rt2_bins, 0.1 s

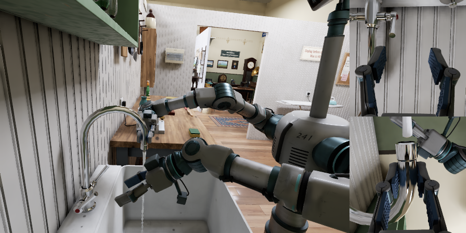R 664 -29 1106, 13 97 -21, -99 14 1, 23. L 714 138 1023, 79 -20 -58, 24 97 0, 60. Base. Camera 686 565 1352, -19 -94 -27, -98 18 8

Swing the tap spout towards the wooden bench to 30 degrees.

0 131 119 128 125 129 124 221 128 128 128 128 128 128 95 128 128 128
